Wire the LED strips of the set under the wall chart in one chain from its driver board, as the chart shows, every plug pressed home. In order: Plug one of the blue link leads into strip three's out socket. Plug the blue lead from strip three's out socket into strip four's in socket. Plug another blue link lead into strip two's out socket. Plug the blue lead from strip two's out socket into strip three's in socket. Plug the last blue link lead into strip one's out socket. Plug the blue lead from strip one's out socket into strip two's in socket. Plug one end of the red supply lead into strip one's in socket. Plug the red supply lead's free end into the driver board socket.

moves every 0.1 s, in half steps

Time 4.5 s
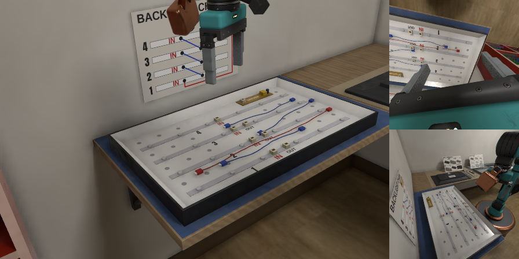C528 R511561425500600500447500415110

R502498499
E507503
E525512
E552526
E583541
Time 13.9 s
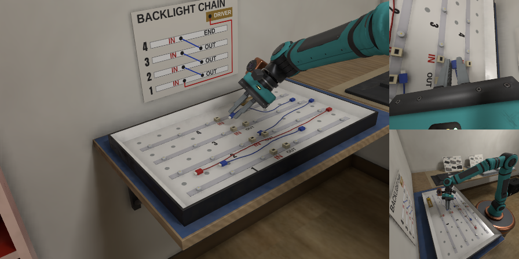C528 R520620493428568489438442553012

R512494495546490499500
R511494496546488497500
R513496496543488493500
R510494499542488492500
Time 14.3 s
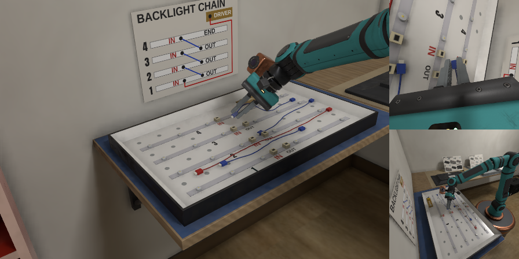C528 R522619493429570504434431530012

R512496498542488491500
R512496499543488488500
R512496498542488487500
R512496499541488483500
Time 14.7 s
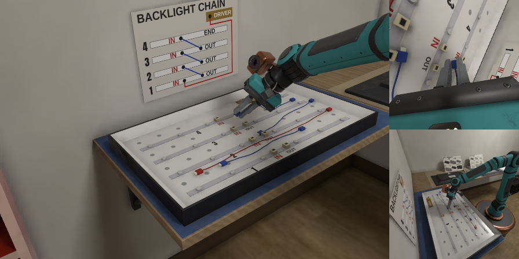C528 R524619493433572519428431503012

R512496498540486482500
R512498497539486479500
R511496499538486478500
R512496500535486478500
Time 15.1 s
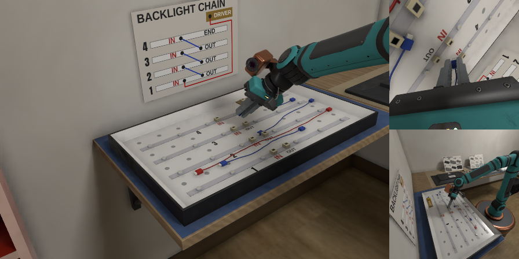C528 R526619493439573531420443480012

R513496500535486476500
R513498499533486474500
R513498499533486471500
R514498499531484468500
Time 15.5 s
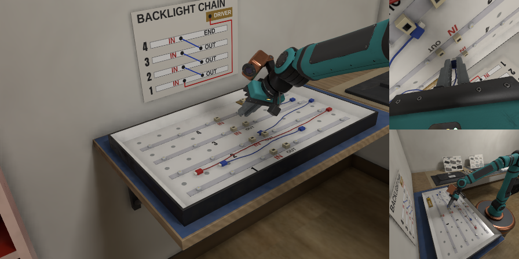C528 R528619494448575542415462462012

R513500500530484467500
R513500499527484467500
R514502499525484468500
R512510499521486472500
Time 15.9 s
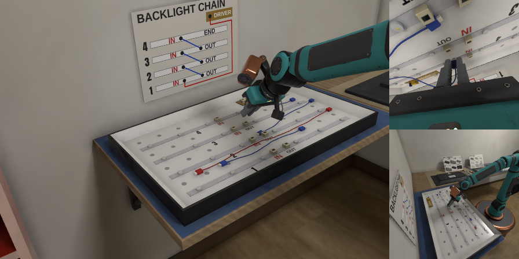C528 R531620494459576550415487449012

R509520500515488476500
R504518500
R503508499503498492500
hold
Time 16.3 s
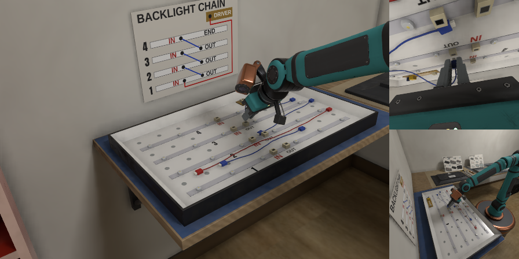C528 R532623494464577553417500444012

R501498496
hold
hold
R501496498
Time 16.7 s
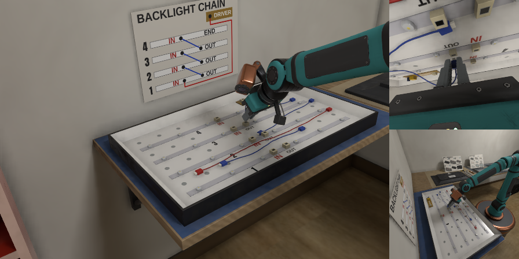C528 R532623494465577553417500444012

hold
hold
hold
R501502496502498501500
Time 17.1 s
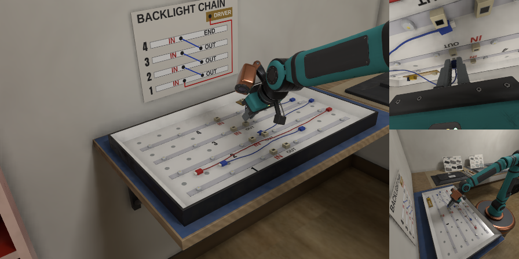C528 R532623494465577553417500444012

R501508496
R501512496
R501510498
R501510498
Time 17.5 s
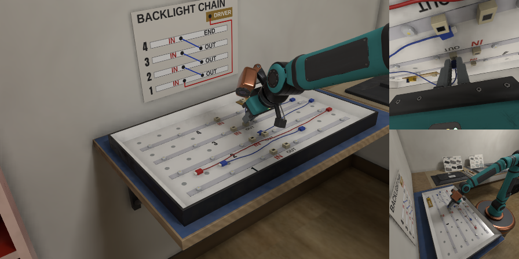C528 R532625494464576554417500444012

R501512498
R501514498
R501516498
hold
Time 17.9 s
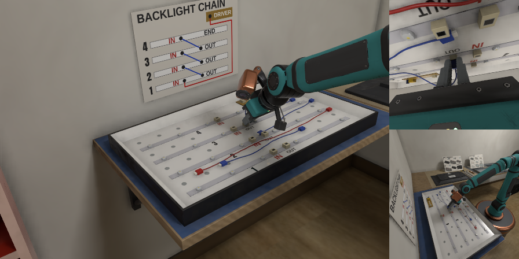C528 R532626494463576554417501444012

R501510498
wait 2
R501504498
R501498498496500499515
R501496498496500499509
R501496498498500499500
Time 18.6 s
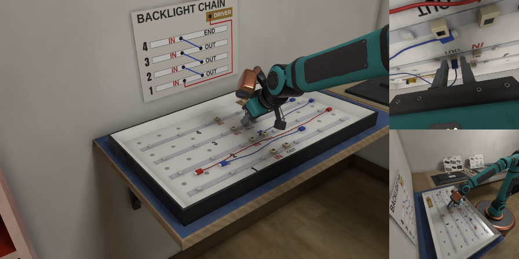C528 R532626494464577553417500444021

hold
hold
hold
R512472483
R523448470503498499510
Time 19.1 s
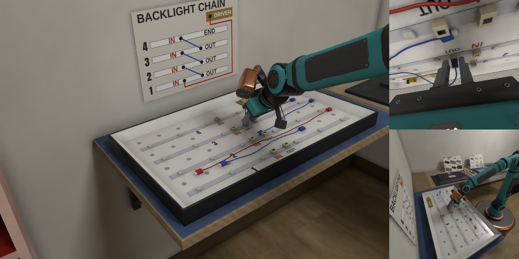C528 R533624493464577553417500444021

R534434476508494490500
R537444496516490478500
R535464520521486469500
R533476529523484465500
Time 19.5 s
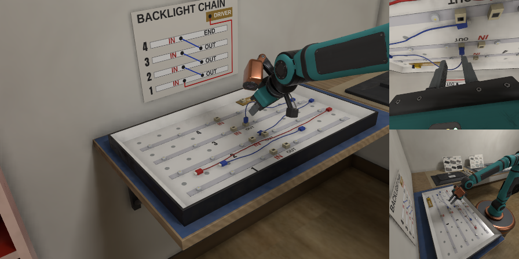C528 R539615493470576558423517439031

R533484531519482464500
R532488531518484463500
R533490530517484462500
R532490529516484460500
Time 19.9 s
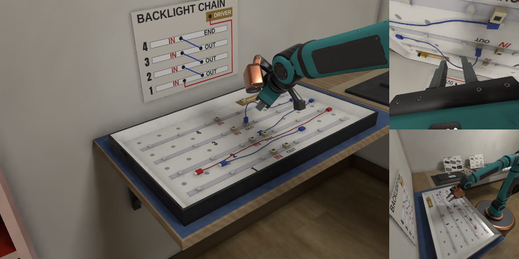C528 R545614499481574564436540434031

R533490530515484459500
R531492531512486459500
R530494530510486459500
R529494529507486458500
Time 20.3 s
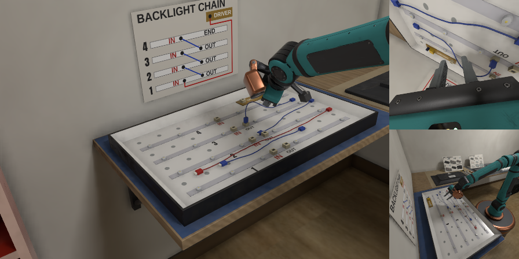C528 R550613505494573568456559433031

R530494528506486458500
R531492529505486458500
R532496528502488458500
R531496530500488458500
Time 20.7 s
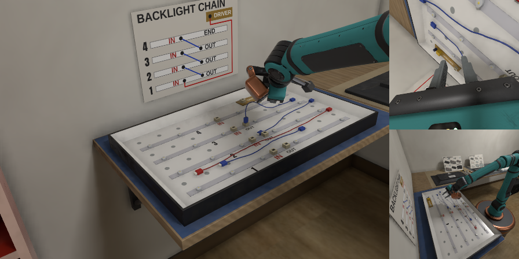C528 R556613510507572570479569431031

R529496529497488456500
R528496528496488456500
R527498528493488457500
R528498529492488459500
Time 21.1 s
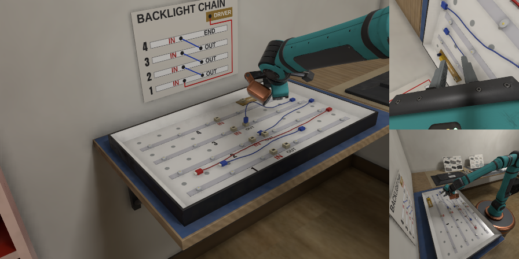C528 R561612516520570568504569428031

R529498528491488459500
R528500528487488458500
R527500528486488458500
R525502528483490459500
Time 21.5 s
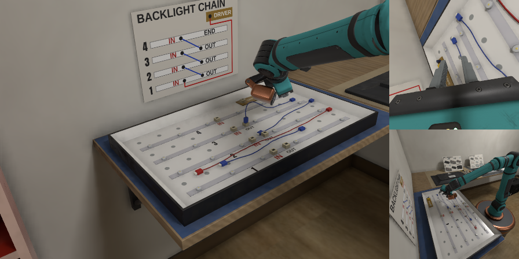C528 R566613522533569565527559424031

R527502529483490462500
R528502528481490460500
R527504528478490462500
R526506528477490462500
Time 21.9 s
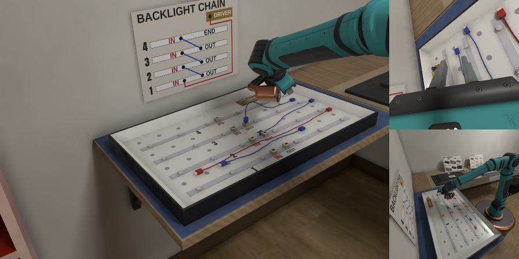C528 R571614527545567559544540420031

R526508530476490465500
R527510529475490466500
R526512529472492468500
R524518527471492468500
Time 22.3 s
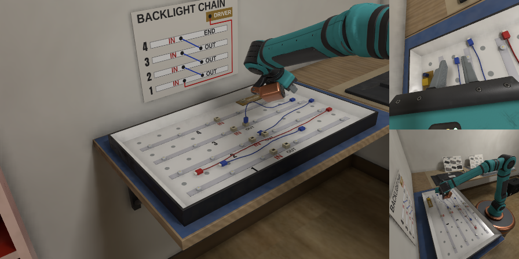C528 R575616532555566552555519418031

R520526523475494473500
R516532515480494480500
R509524508
hold
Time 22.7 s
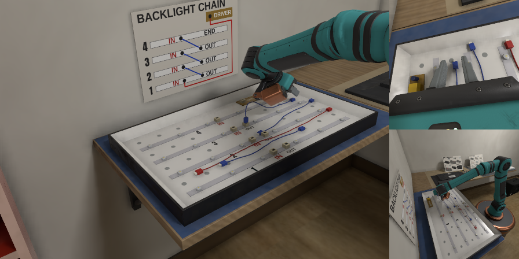C528 R578622536562564545559500419031

hold
hold
R503512500500506500490
R504526502500508500500
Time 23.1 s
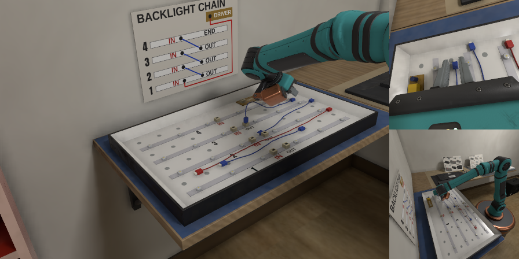C528 R578622536562564545558500419021

R507532505500508500500
R506526503
R506512500
hold
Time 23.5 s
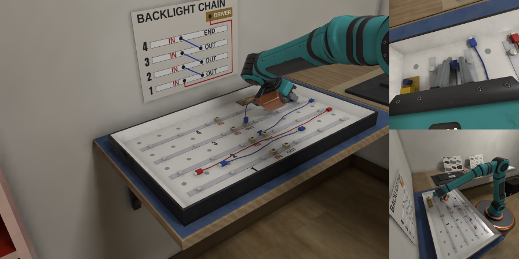C528 R579628537564564543556500417021

hold
R500498497500500500479
hold
hold
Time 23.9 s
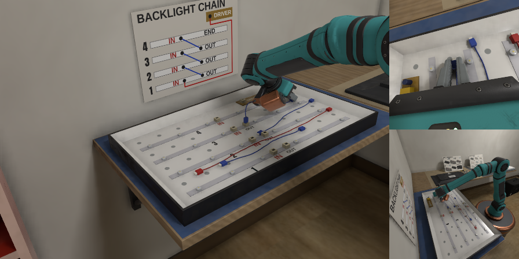C528 R579628537564564543556500417012

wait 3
R495470494504502504500
R489446491510502507500
R477434484521504516500
R468446480527506524500
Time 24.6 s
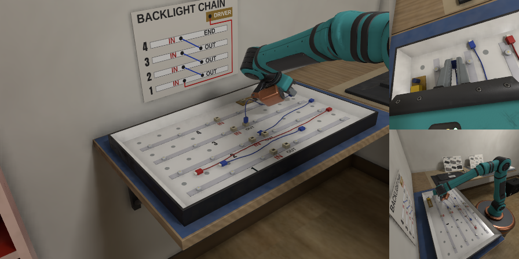C528 R577621536562565545554507416012

R460464479530508529500
R458472477529508530500
R458478476527508533500
R457478476527510535500
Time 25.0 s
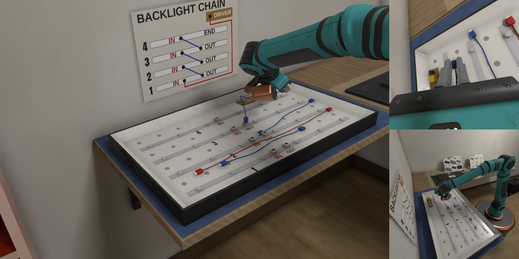C528 R569616532552566554546532417012

R459482476525510536500
R458484476524510537500
R460486476523508538500
R459486476520510539500
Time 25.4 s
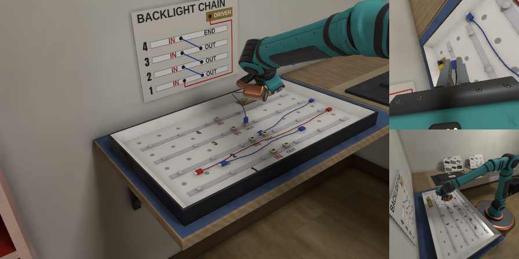C528 R562614528541568561531553421012

R458488476519510540500
R456490478515510541500
R456492476514510540500
R456492478512510540500
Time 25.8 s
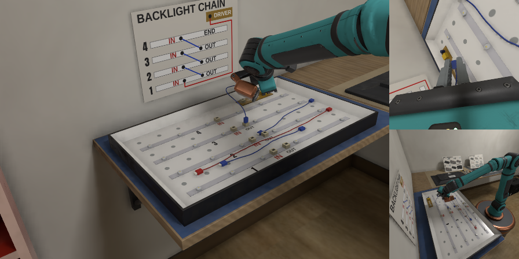C528 R554612525528569566511566426012

R455494477511510541500
R456494478509510543500
R456494476507512544500
R456496477504512542500
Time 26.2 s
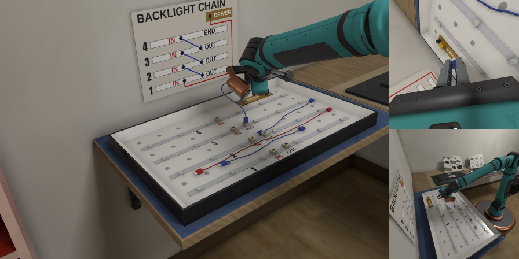C528 R546612521514571569487570430012

R452498477502512542500
R453498476501512542500
R454498477498512543500
R453498476497514543500
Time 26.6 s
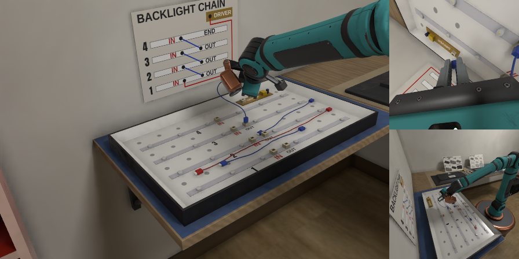C528 R537612517501572569464565433012

R454500476494514543500
R452502475493514541500
R453502476492512540500
R452504476488514540500
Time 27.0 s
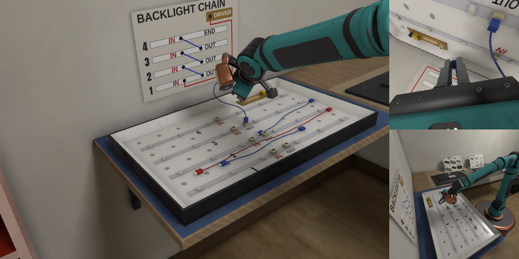C528 R528613513488574566443549435012

R450504477487514540500
R449506475484514539500
R450510476483514537500
R451512474482516536500
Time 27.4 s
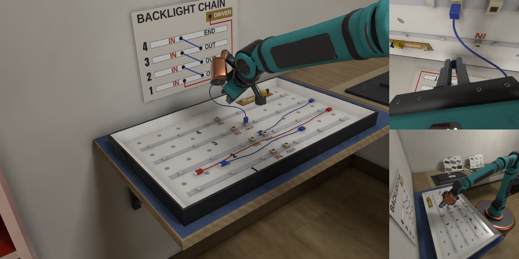C528 R519614509476576561427527437012

R451518476480516535500
R451524477479516535500
R463534482484512525500
R477540486490506516500
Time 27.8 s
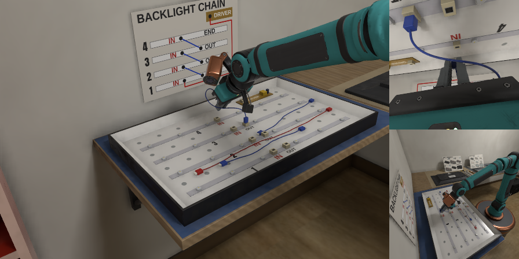C528 R511619505466577554418504443012

R490528491496502507500
hold
R501500498
hold
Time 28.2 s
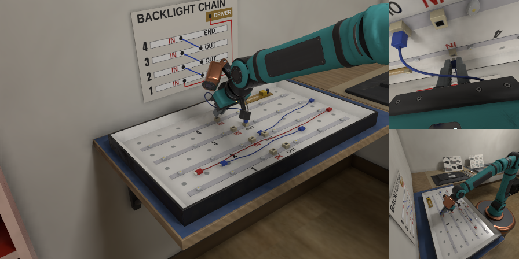C528 R509623505464577553417500444012

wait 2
R501500496
R501504496499500502500
R501508496
R501510496
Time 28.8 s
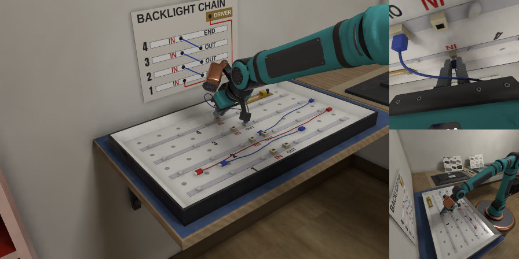C528 R510624504464577553417500444012

R501510498
R501512498
R501514498
R501516498
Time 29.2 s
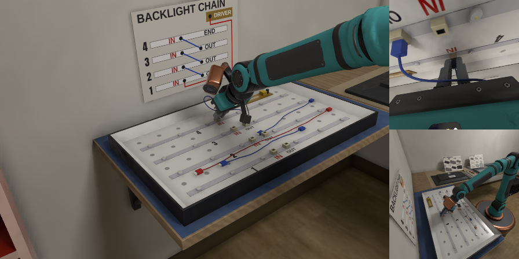C528 R510626504463576553417499444012

R501514498
hold
R501510498497500497500
hold
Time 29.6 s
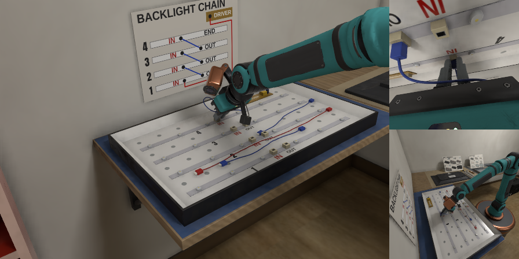C528 R510626504463576554417500444012

hold
R501504498
R501498498498500499514
R501496498498500499509
hold
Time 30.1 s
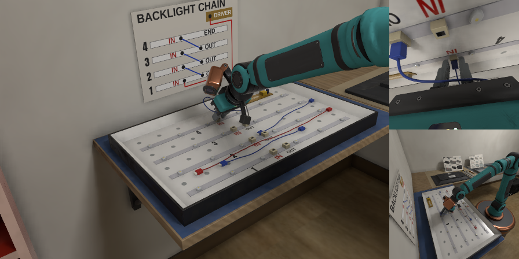C528 R509627505464577553417499444021

hold
R501496496
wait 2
R510470482
R521442469
